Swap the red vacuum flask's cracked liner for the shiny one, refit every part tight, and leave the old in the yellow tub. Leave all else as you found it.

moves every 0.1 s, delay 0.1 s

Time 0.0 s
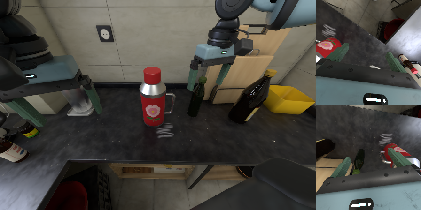C541 R540548331500600500406501467110e604491287 L448547294500600500405500467110e389508246 E481542

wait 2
R500500500500499500500
R501500501501497500500
R502500502502495501500
R503500502502492501500e504500496
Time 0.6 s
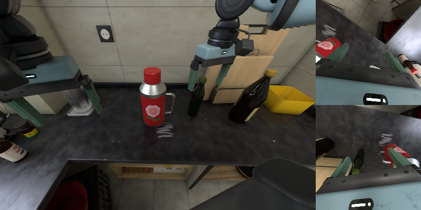C541 R541548331500600501407501464110e604491287 L448547294500600500405500467110e389508246 E481542

R504500503503490501500
R504499503504489500500e505499495
R504498504504487501500e505498495
R504499504505484501500e506499494
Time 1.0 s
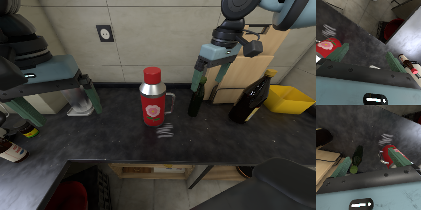C541 R542548332498600507415502447110e607491285 L448547294500600500405500467110e389508246 E481542

R505500505506482500500e508501494
R506499505507481500500e509502493
R506498505507480500500e509502493
R506498505507478499500e510502492
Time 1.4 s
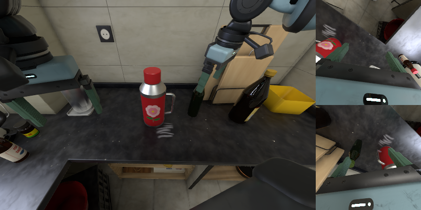C541 R544548334495599514431507428110e610492283 L448547294500600500405500467110e389508246 E481542

R506498505508476498500e510502492
R506499505509474498500e511503491
R505498505510473497500e511503491
R505498505511473496500e511504491
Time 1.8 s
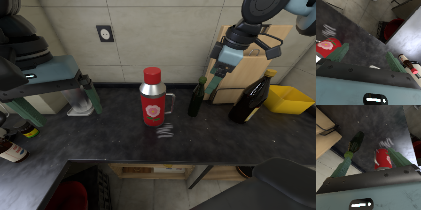C541 R547547336491597524462518409110e614493279 L448547294500600500405500467110e389508246 E481542

R504497505511472496500e511504490
R504498504511471495500e512505490
R503497504512470494500e512506491
R502497503513470493500e512507491
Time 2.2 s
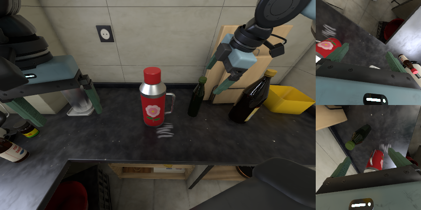C541 R549546339484592536510538408110e620496274 L448547294500600500405500467110e389508246 E481542

R501497503514470492500e511507491
R500497502514470492500e511507491
R500497502515471491500e511508491
R499496501515471491500e511508492
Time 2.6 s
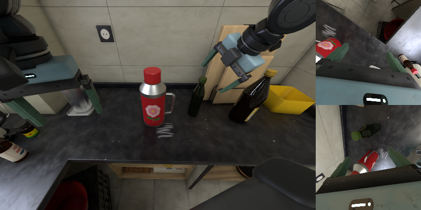C541 R549545340477587545548550428110e624498271 L448547294500600500405500467110e389508246 E481542

R498496500515471490500e510508493
R497496500516472489500e509508493
R496497499516473489500e509510494
R495496499516475490500e509510494
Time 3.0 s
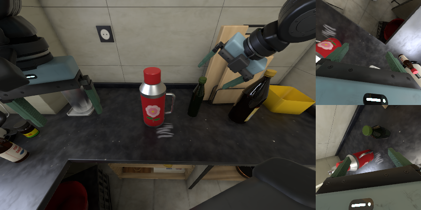C541 R548543340469579553579552468110e628502268 L448547294500600500405500467110e389508246 E481542

R495495499516476490500e508509494
R495496497516477490500e507509495
R494496497516478490500e507508495
R494496497515480490500e506508497
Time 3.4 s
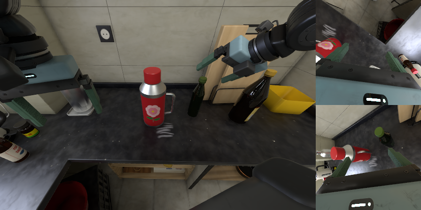C541 R546541339461571558591541511110e632506265 L448547294500600500405500467110e389508246 E481542

R494496497514482490500e505508498
R494496496513483491500e505508497
R494496496513485493500e505507496
R495497497512486493500e504506498
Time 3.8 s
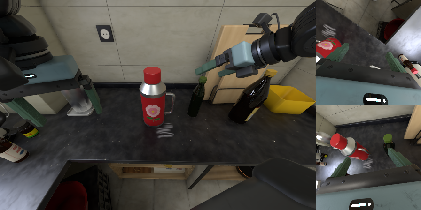C541 R543539337454565561588522543110e634509264 L448547294500600500405500467110e389508246 E481542

R495497497510488494500e503506499
R496498497509490495500e503507499
R496498497508492495500
R497498498506494496500
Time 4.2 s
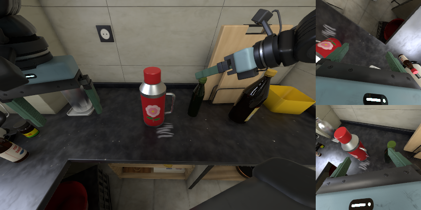C541 R541538336449559562579505561110e636512263 L448547294500600500405500467110e389508246 E481542

R498498499504495497500
R499499499503497499500
hold
hold
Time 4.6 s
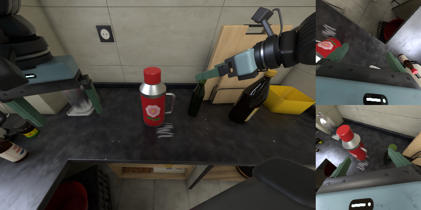C541 R541538335447558562577500564110e636513263 L448547294500600500405500467110e389508246 E481542

hold
R500498500 L500498500e499505503
R500491500e500492500 L500491500e499510508
R500483499e500486500 L500484500e500509511
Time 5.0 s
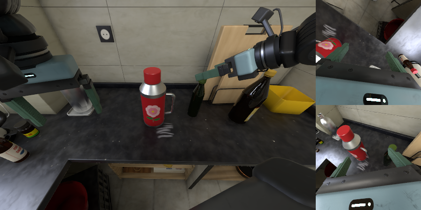C541 R541537336447558562577500564110e636513264 L447546294500600500405500468110e389511248 E481542

R500476499501500500500e500481499 L500477500501500500500e502504511
R501473500e499477498 L500473499e504500510
R501474500e499476498 L501474499e505495507
R500479500e500478499 L501479500e504491505
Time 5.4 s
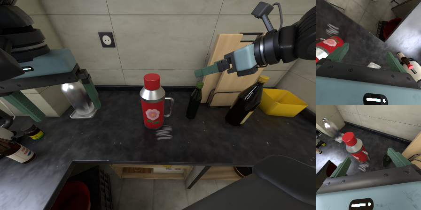C541 R540535337447557563577500564110e636514265 L447544296500600501405500468110e389520253 E481542

R500479500e500477499 L500479501e504490503
R500478500e499475498 L500478500e505489503
R500480500e499475498 L500481500e505489502
R500486500e499477500 L500486500e503488500
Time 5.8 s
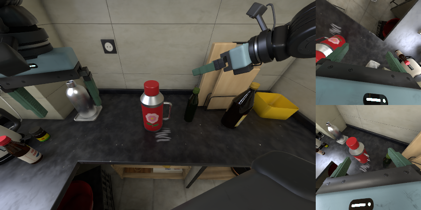C541 R539536340447557563577500564110e634514267 L446545299500600501405500468110e390525257 E481542

R499494501499500500500e500483501 L499494501499500500500e501491498
R499501501
R500502501
hold
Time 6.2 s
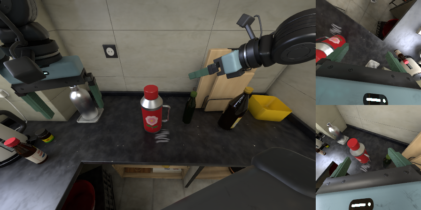C541 R538540343447558562577501564110e633513270 L445550302500600499405500468110e390528259 E481541

L501498500
hold
B501498496
R500500500 B503491484
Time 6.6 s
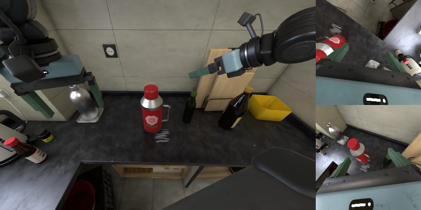C541 R538540343447558562577500564110e634513270 L445549302500600500405500468110e390528260 E481542

B506483469
B508476456
B510472449
B510471449
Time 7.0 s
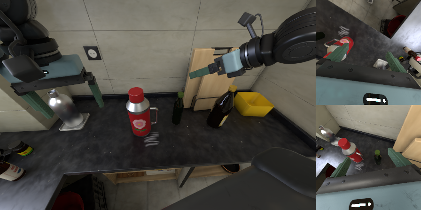C541 R538540343447558562577500564110e633513270 L445549302500600500405500468110e390528259 E481542

B508475456
B506482468
B503491484
R497499498500500499500
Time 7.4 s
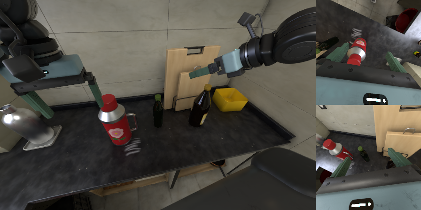C541 R538540343447557562576501564110e632514270 L445549302499600499405499468110e388528258 E481542

R497499499
hold
hold
hold
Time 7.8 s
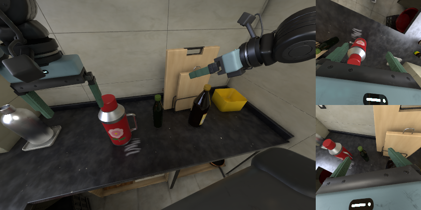C541 R538540343448558562577500564110e633513270 L445549302500600500405500468110e390528260 E481542

hold
hold
hold
E512501
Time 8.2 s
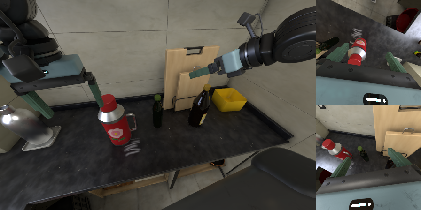C541 R538540343448558562577500564110e633513270 L445549302500600500405500468110e390528260 E481542

E537502
E565504
E581505
E574505
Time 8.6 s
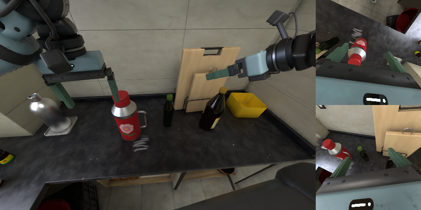C542 R562539332462558572589500546110e639513240 L462549312500600500401500489110e399528283 E493542

E548504
hold
hold
hold
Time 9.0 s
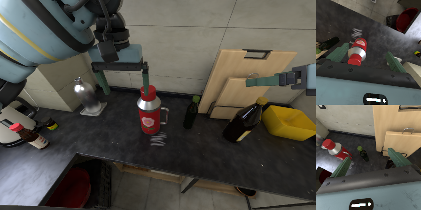C543 R577539321474558577595500531110e638512217 L476548317500600500400500505110e409528298 E502543

hold
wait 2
R502512502501500500491 L504504509500490500497e501491498
R504526503503499501475 L508507519500479500493e504482497
R507537505505499502500 L511510528500470500500e507474495
